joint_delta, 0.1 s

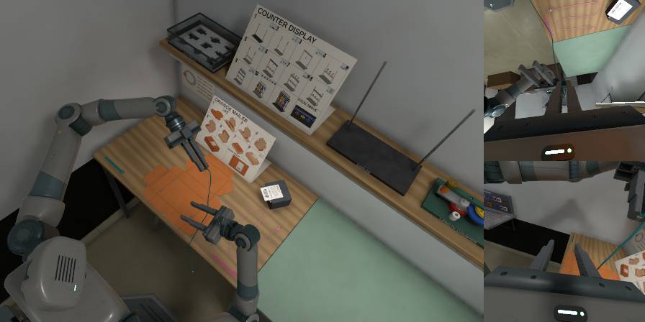R joints 42 22 -19 119 100 -84 150, 490 -1 1201, -14 93 -33, 98 16 6, 53. L joints 101 41 -83 91 138 -64 -49, 620 51 1307, -8 -81 -58, 99 -10 0, 11. Torso joints 789. Base. Camera 137 -395 2308, 49 29 -82, 64 -76 11

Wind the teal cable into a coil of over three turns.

R477488517509446558526500 L548522503590491543600489 T501 B500500500
